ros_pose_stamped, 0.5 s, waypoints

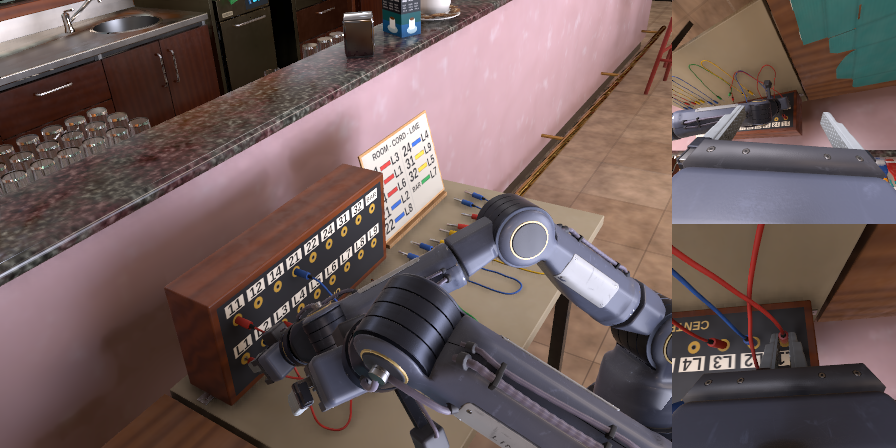R 615 182 86, 76 -1 -65, 1 100 0, 12. L 311 331 327, 53 -28 -80, 47 88 0, 110. Base. Camera 3 719 832, 53 -68 -51, -81 -57 -8
right_pose: {position: {x: 0.6153, y: 0.1824, z: 0.0856}, orientation: {x: 0.002, y: 0.908, z: -0.003, w: 0.419}}
right_gripper: {position: 0.0125}
left_pose: {position: {x: 0.3111, y: 0.3314, z: 0.3266}, orientation: {x: 0.227, y: 0.921, z: -0.078, w: 0.308}}
left_gripper: {position: 0.1100}
base: {forward: 0.0000, left: 0.0000, turn_left: 0.000}

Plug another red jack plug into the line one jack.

right_pose: {position: {x: 0.6308, y: 0.1816, z: 0.0857}, orientation: {x: 0.001, y: 0.906, z: -0.002, w: 0.424}}
right_gripper: {position: 0.0005}
left_pose: {position: {x: 0.3113, y: 0.3316, z: 0.3264}, orientation: {x: 0.227, y: 0.921, z: -0.078, w: 0.307}}
base: {forward: 0.0001, left: 0.0000, turn_left: 0.000}
